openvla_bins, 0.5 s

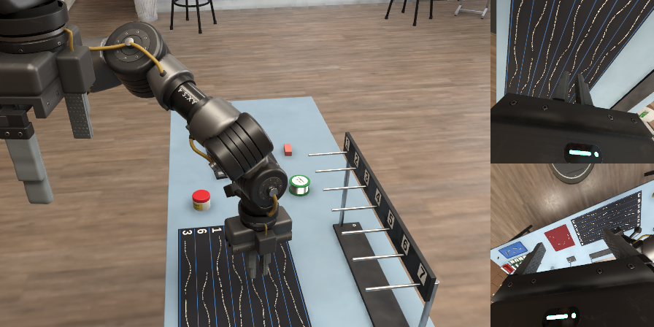R -189 -8 495, 1 84 55, 5 -55 83, 110. L 23 196 893, 0 84 55, 94 -19 28, 13. Camera 1602, -1 -84 -55

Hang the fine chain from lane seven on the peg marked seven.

128 128 128 128 128 128 255 134 159 143 128 136 133 31
